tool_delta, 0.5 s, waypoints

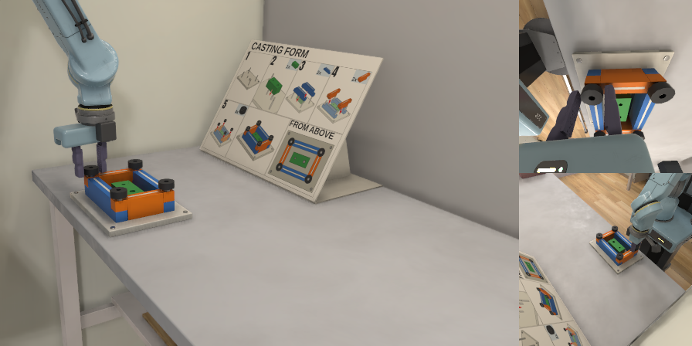R -300 323 985, 0 100 1, 69 -1 73, 36. Camera 390, 1 31 95, 100 -4 0

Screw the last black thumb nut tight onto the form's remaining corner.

R516490500500500365500
